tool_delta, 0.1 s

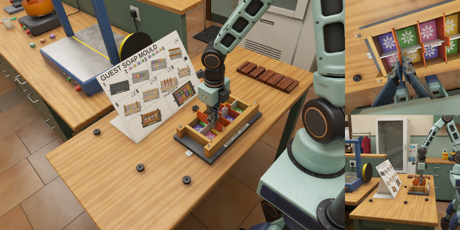R 82 680 637, 0 100 0, 72 0 70, 1. Base. Camera 774, -7 70 71, 100 10 0

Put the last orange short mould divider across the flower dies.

R500500506500500500499 B500500500
